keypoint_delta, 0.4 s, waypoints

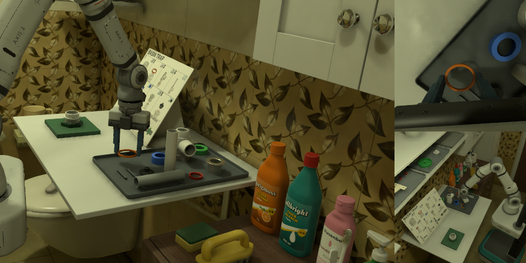R -159 477 1210, 0 100 0, 99 0 -15, 56. Base. Camera 525, 3 31 95, 100 -9 0

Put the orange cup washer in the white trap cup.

R410465608510500497490500500 B500500500
